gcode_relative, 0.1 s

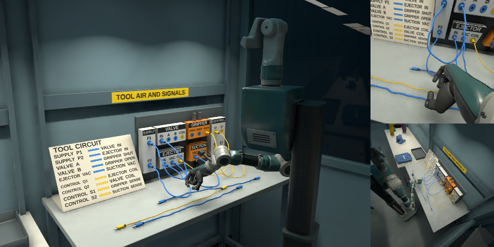R 403 -7 78, 12 48 -87, 92 -37 -8, 15, tips 17 26 107, 17 68 108, 6 44 74, -10 40 66, -22 39 60. Base. Camera -340 1050 661, 58 -79 -21, -81 -59 1

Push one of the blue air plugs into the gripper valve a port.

G91 G1 X8.1 Y16.6 Z-6.2 A0.0 B0.1 C2.1 S14.5
